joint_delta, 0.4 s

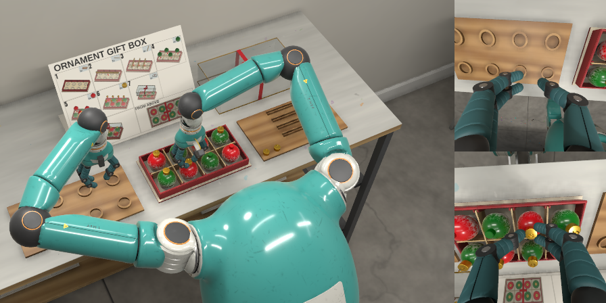R joints 140 41 -91 106 111 -75 1, 413 34 84, 0 2 -100, 0 100 2, 13, tips 0 -16 145, 12 14 146, -12 14 146. L joints 118 95 -70 120 -72 97 -37, 430 300 132, 1 4 -100, 0 -100 -4, 23, tips 0 21 145, 12 -19 146, -12 -19 147. Torso joints 360. Base. Camera -585 524 1543, 53 -33 -79, -47 -88 5

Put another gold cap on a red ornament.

R500500500500500500500510t500495500i500505500m500505500 Lt500500500i500500500m500500500 B500500500
